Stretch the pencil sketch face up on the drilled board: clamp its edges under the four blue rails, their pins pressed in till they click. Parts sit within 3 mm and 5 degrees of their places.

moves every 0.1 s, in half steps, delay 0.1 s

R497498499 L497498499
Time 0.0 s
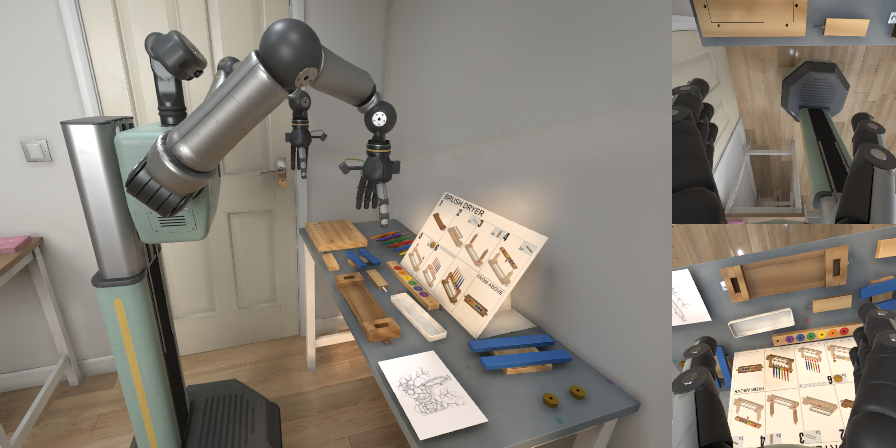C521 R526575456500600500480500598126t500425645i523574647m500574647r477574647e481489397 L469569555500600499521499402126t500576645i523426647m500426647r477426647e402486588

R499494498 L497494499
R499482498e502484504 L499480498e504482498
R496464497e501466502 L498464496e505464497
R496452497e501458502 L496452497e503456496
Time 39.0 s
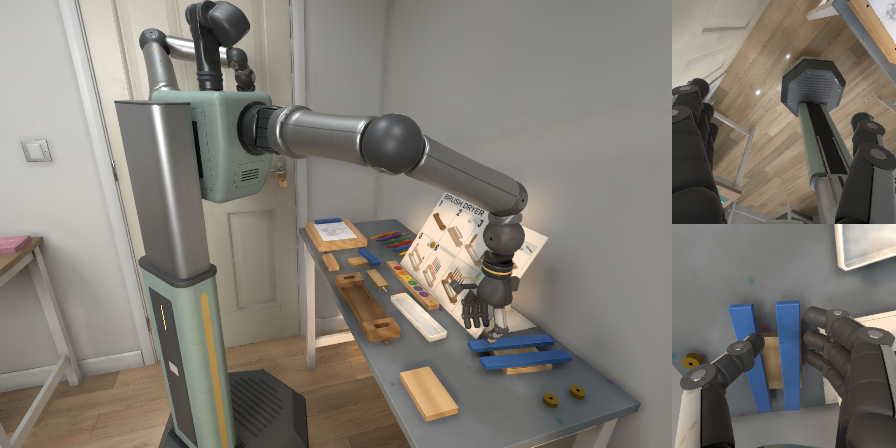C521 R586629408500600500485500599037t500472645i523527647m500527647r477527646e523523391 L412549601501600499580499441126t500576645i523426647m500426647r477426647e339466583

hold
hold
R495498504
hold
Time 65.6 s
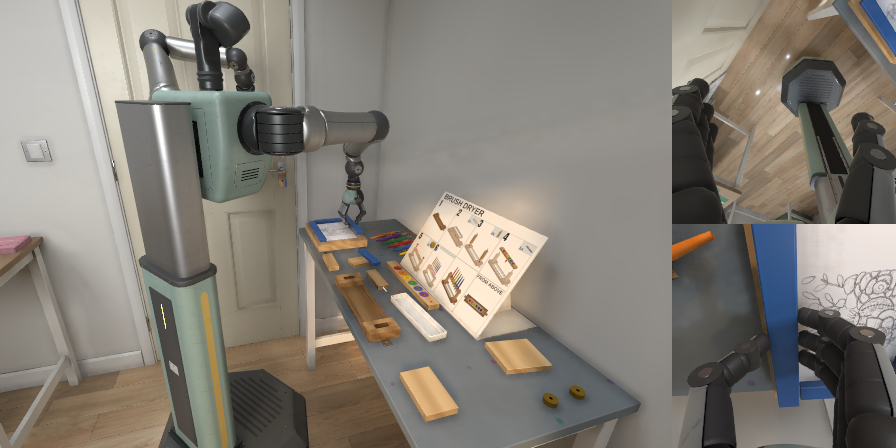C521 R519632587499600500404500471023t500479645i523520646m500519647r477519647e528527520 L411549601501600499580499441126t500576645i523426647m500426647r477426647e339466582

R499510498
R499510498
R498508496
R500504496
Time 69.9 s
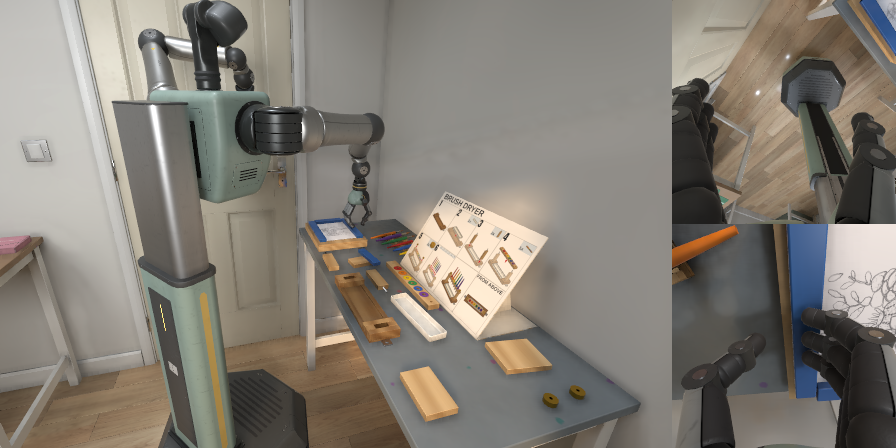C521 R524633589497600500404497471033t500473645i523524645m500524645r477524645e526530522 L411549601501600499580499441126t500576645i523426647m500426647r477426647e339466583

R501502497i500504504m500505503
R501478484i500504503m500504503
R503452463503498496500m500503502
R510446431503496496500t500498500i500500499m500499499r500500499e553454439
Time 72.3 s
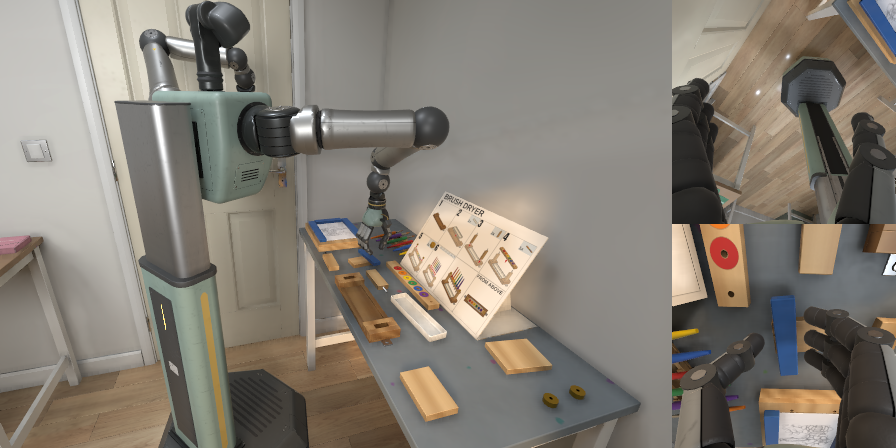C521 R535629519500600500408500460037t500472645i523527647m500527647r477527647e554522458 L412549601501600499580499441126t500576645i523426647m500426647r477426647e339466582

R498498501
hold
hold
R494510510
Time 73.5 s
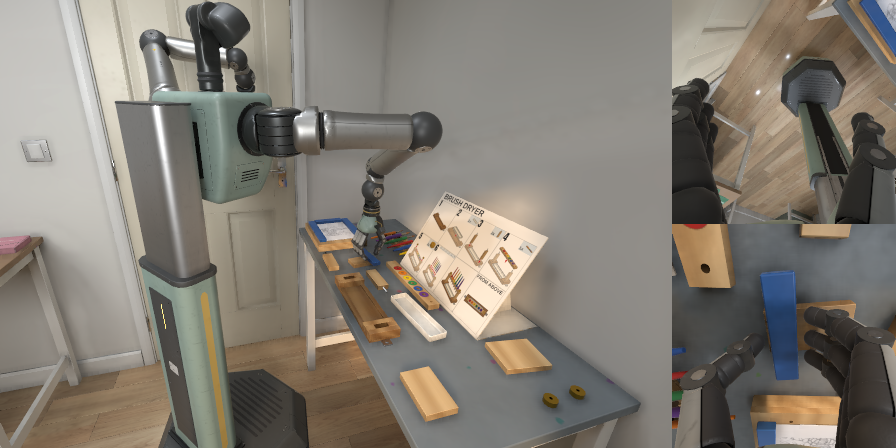C521 R531638526500600500408500460037t500472645i523527647m500527647r477527647e553526469 L412549601501600499580499441126t500576645i523426647m500426647r477426647e339466582

hold
hold
Rt500502500i500498500m500498500r500498500
Rt500505500i500495500m500495500r500494500
Rt500508500i500492500m500491500
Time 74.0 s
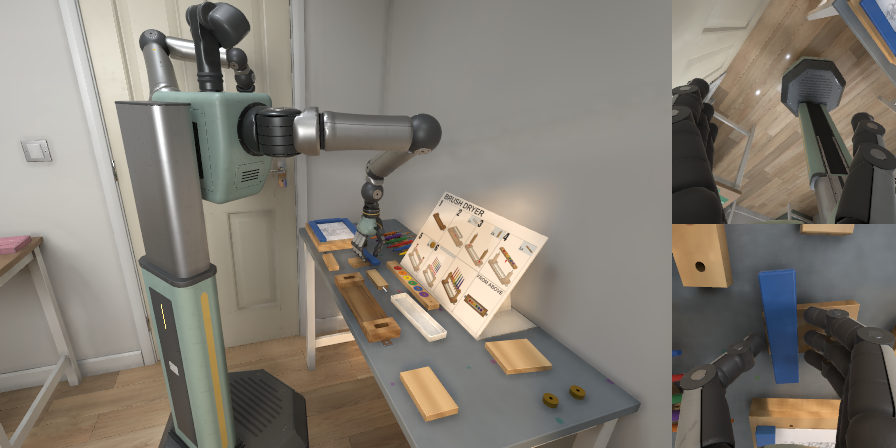C521 R531639526500600500408500460037t500472645i523527647m500527647r477527647e553527469 L412549601501600499580499441126t500576645i523426647m500426647r477426647e339466582

Rt500505500i500495500m500495500r500494500
Rt500505500i500495500m500495500r500494500
Rt500501500i500499500m500499500r500499500
Rt500507498i500497499m500496499r500498499
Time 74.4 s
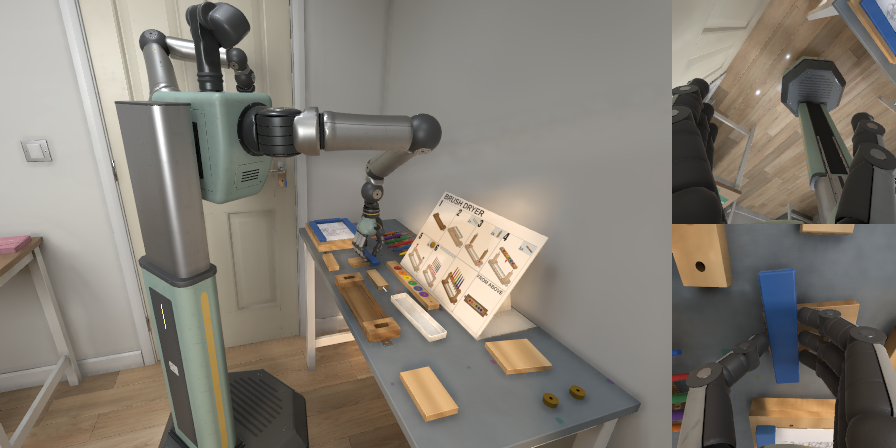C521 R531639526500600500408500460025t500477645i523520647m500521647r477520647e553527469 L412549601501600499580499441126t500576645i523426647m500426647r477426647e339466582

Rt500513496i500494498m500494498r500495498
Rt500516494i500492497m500492497r500493497
hold
Rt500515494i500491497m500491497r500491497
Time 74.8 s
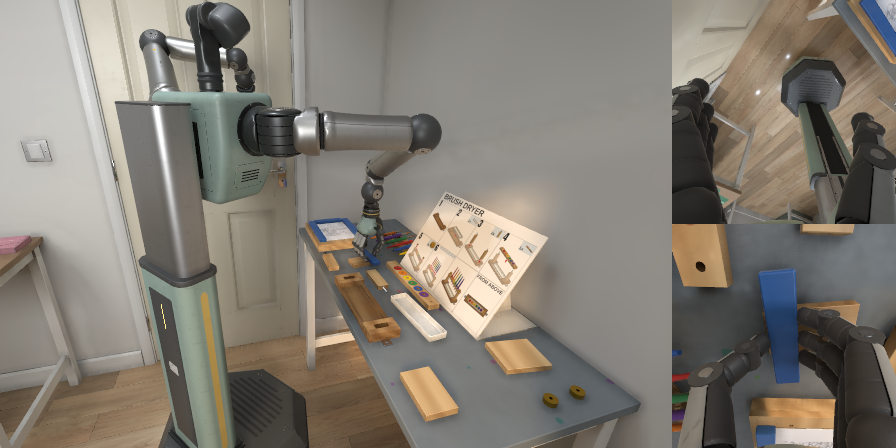C521 R531639526500600500408500460023t500479645i523520647m500520647r477520647e553527469 L412549601501600499580499441126t500576645i523426647m500426647r477426647e339466582

hold
hold
R497478499
R497456499500498500500
R495440504500490500500
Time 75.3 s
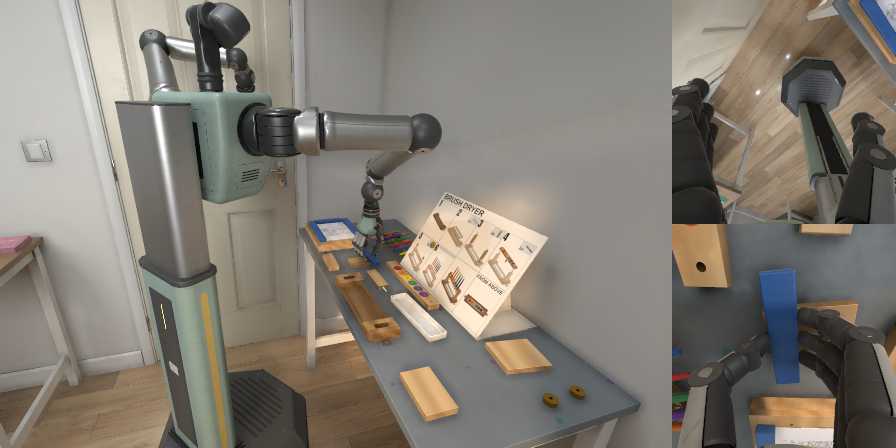C521 R531638526500600500408500460023t500479645i523519646m500520647r477520646e553526468 L412549601500600499580499441126t500576645i523426647m500426647r477426647e339466582

R490434511500480500500
R481448525500466500500
R474468539500452500500e493472545
R470484545500448500500
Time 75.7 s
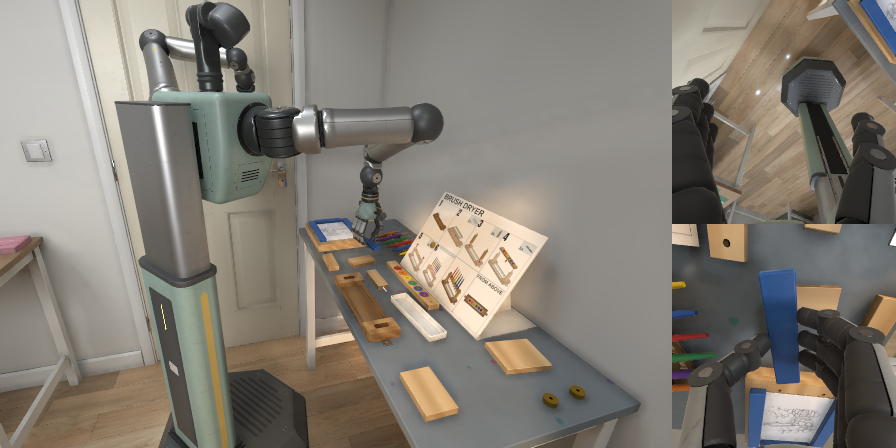C521 R529625529500600500416500446023t500479645i523519646m500520647r477520646e553520469 L412549601501600499580499441126t500576645i523426647m500426647r477426647e339466582

R468492549500448500500
R466498549500448500500
R466498549500448500500
R467498547502448499500
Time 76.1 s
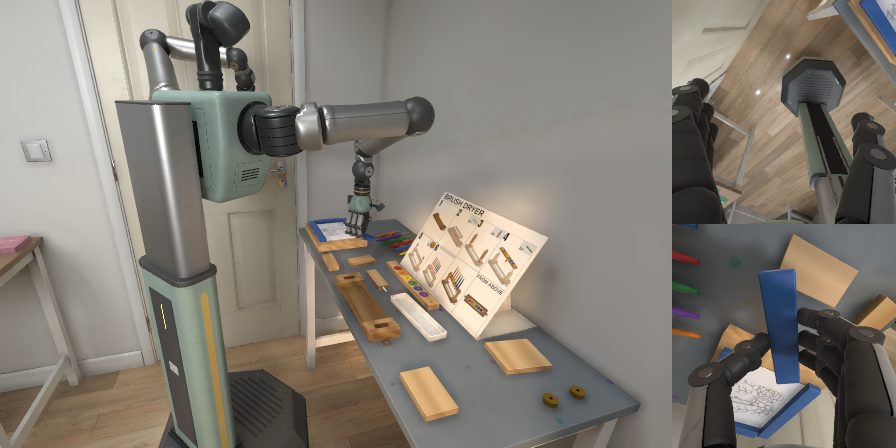C521 R523623540500600500443500418023t500479645i523519646m500520647r477520646e550517482 L412549601500600499580499441126t500576645i523426647m500426647r477426647e339466582

R467498547502448499500
R467498547500448500500
R467498547500448500500e472492558
R469498546502450499500e467488557
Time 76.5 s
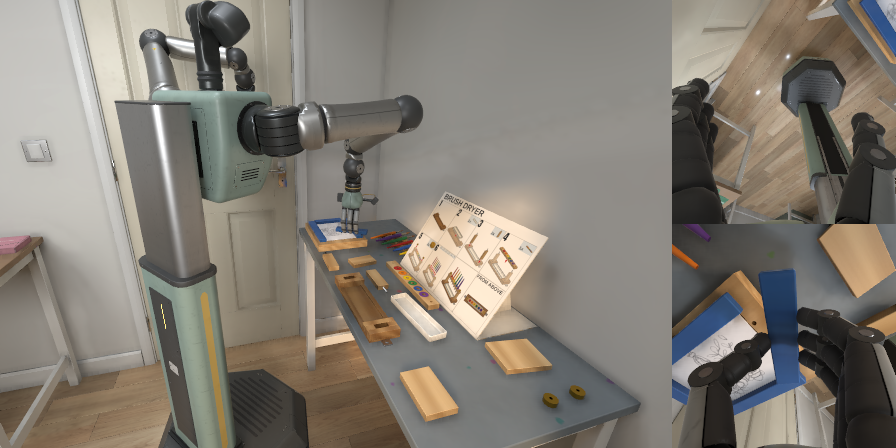C521 R516623551500600500480500402023t500479645i523519646m500520647r477520646e546516494 L411549601501600499580499441126t500576645i523426647m500426647r477426647e339466582

R470498545502452499500
R474498539500458500500
R475502532500466500500
R482512524502478499500
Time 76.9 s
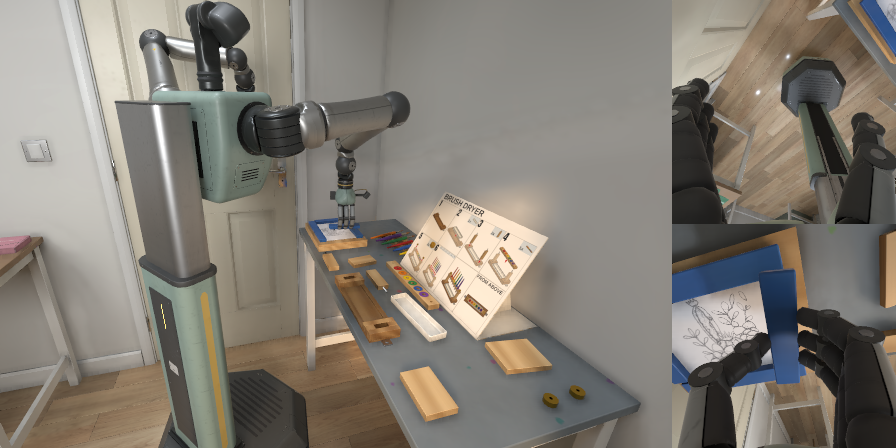C521 R509623561500600500517500401023t500479645i523519646m500520647r477520646e539514505 L411549601501600499580499441126t500576645i523426647m500426647r477426647e339466582

R488518517503488501500
R494512507
hold
R501498497500500500500
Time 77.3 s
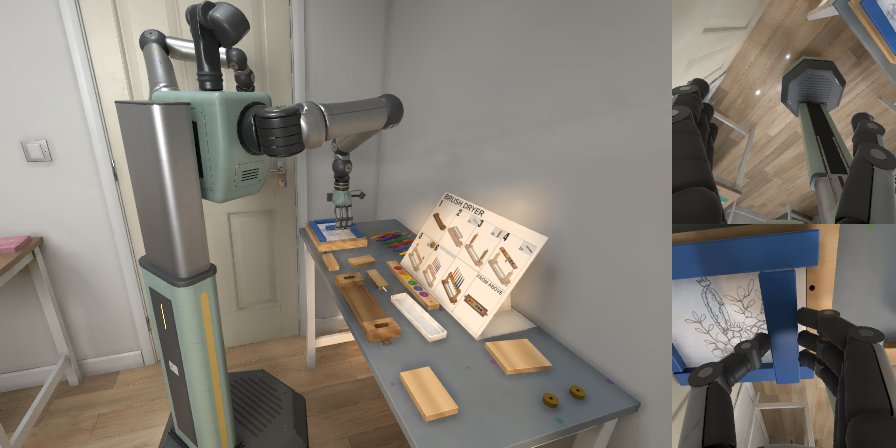C521 R506626566500600500528500404023t500479645i523519646m500520647r477520646e536515510 L411549601501600499580499441126t500576645i523426647m500426647r477426647e339466582

hold
R499500494
R501504475
R506508457
R509514458500500500500
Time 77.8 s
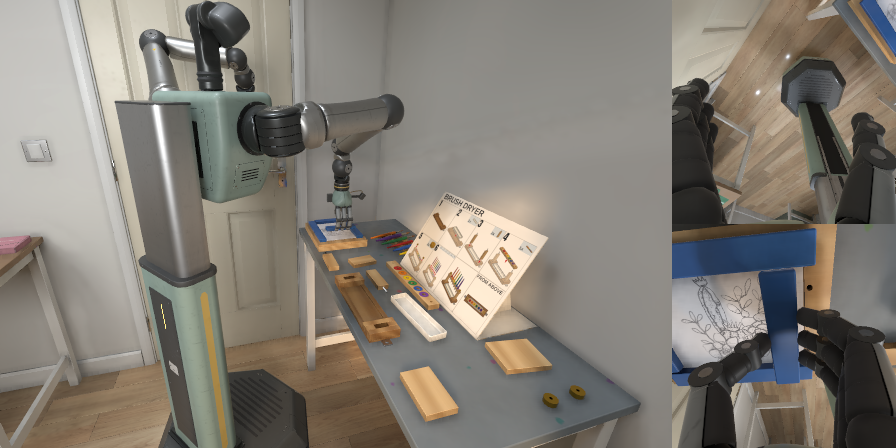C521 R506627564500600500528500404023t500479645i523519646m500520647r477520646e537516509 L411549601501600499580499441126t500576645i523426647m500426647r477426647e339466582

R506520466
R502518481
R499514494
R500512500
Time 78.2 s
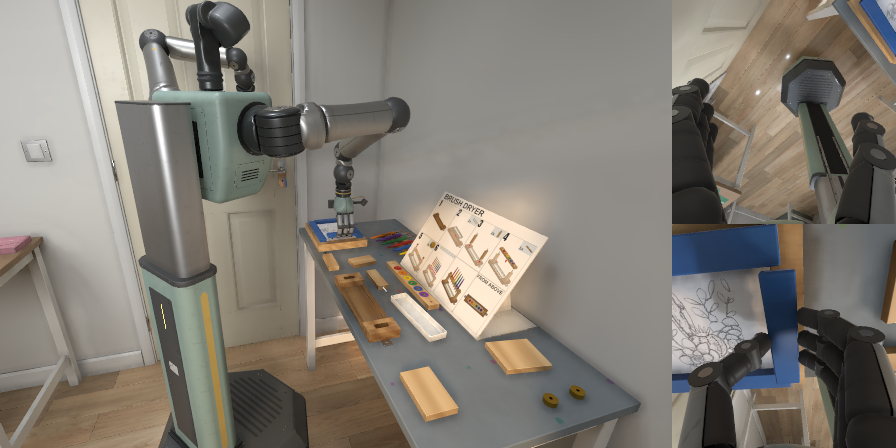C521 R508630557500600500528500404023t500479645i523519646m500520647r477520646e540518505 L411549601501600499580499441126t500576645i523426647m500426647r477426647e339466582

R499512498
R499512498
R499510498
hold
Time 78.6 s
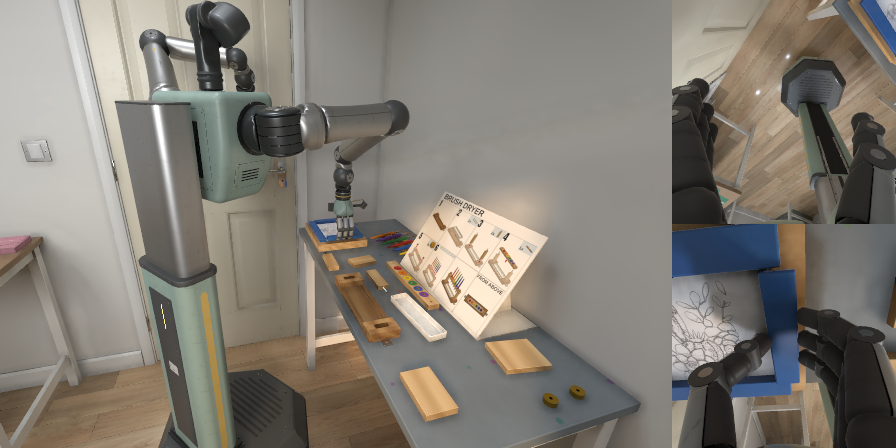C521 R508634557500600500528500404023t500479645i523519646m500520647r477520646e540520505 L411549601501600499580499441126t500576645i523426647m500426647r477426647e339466582

hold
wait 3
R500498496
hold
R501500497r500492498
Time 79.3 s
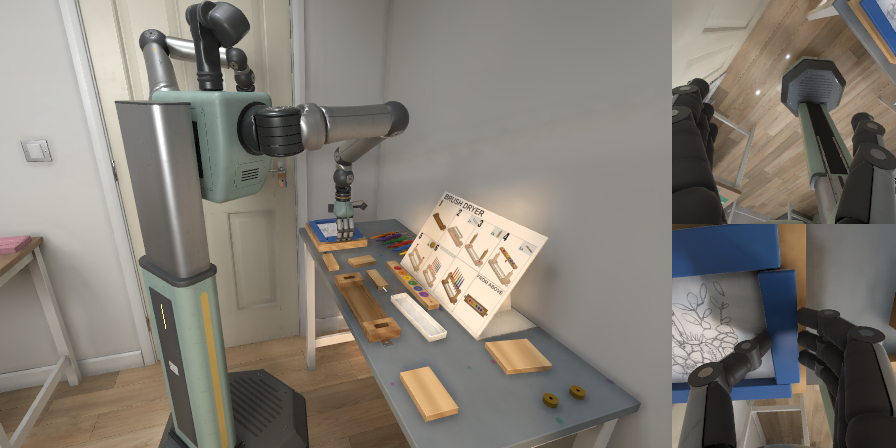C521 R508635557500600500528500404023t500479645i523519646m500520647r477520646e540520505 L411549601501600499580499441126t500576645i523426647m500426647r477426647e339466582

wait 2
Rt500511496i500494498m500493498r500494498
Rt500504499i500498500m500498500r500498500
Rt500499500i500501500m500501500r500501500
hold
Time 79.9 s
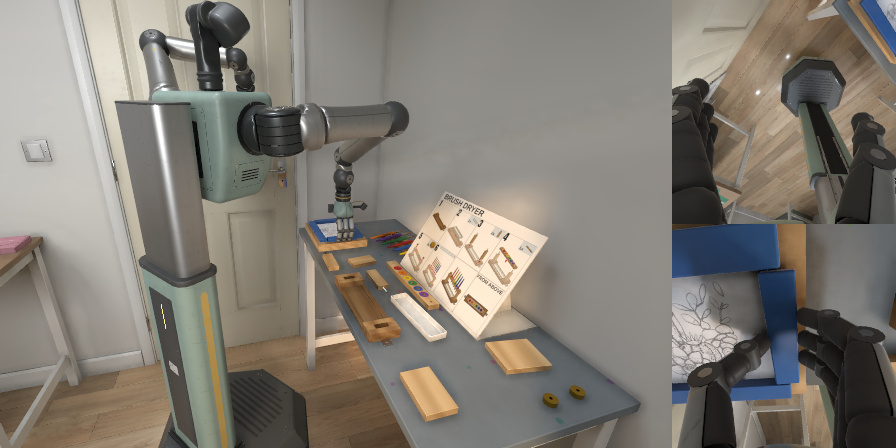C521 R508635557500600500528500404024t500478645i523520647m500520647r477520647e540520505 L411549601501600499580499441126t500576645i523426647m500426647r477426647e339466582

Ri500501500m500501500r500501500
Rt500499500i500501500m500501500r500501500
Rt500498500i500503500m500503500r500503500
Rt500496500i500504500m500504500r500504500
hold
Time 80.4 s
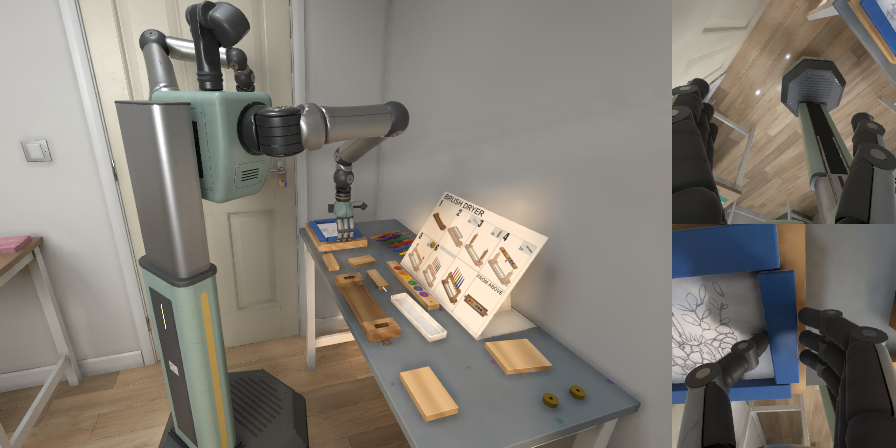C521 R508635557500600500528500404029t500476645i523522647m500523647r477523647e540520505 L411549601501600499580499441126t500576645i523426647m500426647r477426647e339466582

hold
R499496498t500499500i500501500
R499492498
R499486498
R499482498
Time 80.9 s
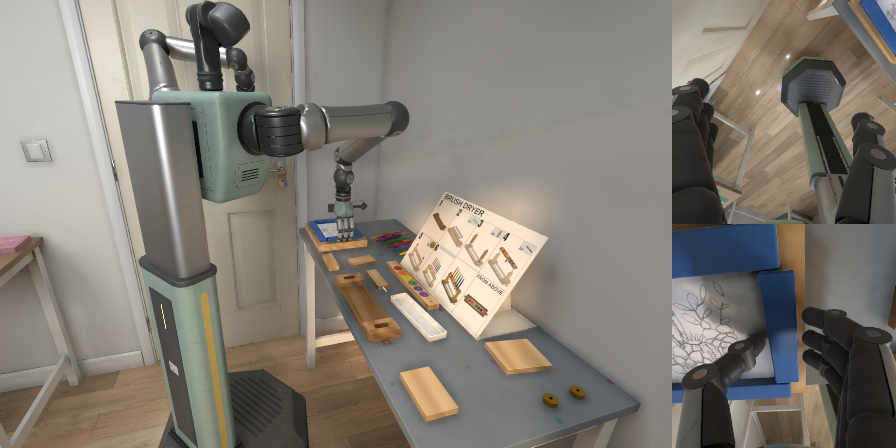C521 R508634557500600500528500404034t500473645i523525647m500525647r477525647e540520505 L411549601501600499580499441126t500576645i523426647m500426647r477426647e339466582

R500480500
R497484508
R493492519
R491500524
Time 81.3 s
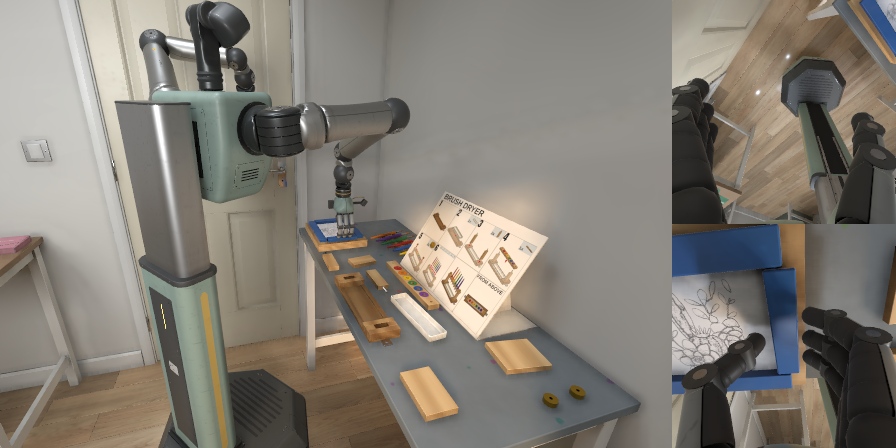C521 R508631557500600500528500404034t500473645i523525647m500525647r477525647e540518505 L411549601501600499580499441126t500576645i523426647m500426647r477426647e339466582

R491504522
R493508514
R497510504
R501512497500500500500
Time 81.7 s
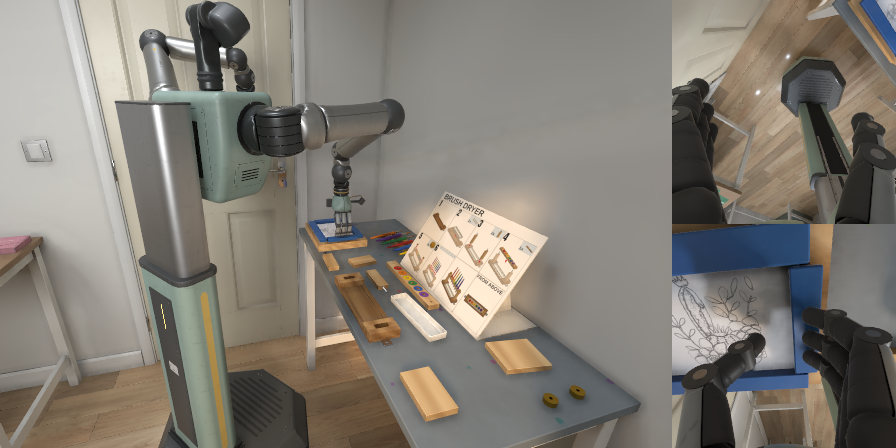C521 R506631563500600500528500404034t500473645i523525647m500525647r477525647e537519509 L411549601501600499580499441126t500576645i523426647m500426647r477426647e339466582

R500516496
R500522496i500501500m500501500
R501528497
R501532497r500502501
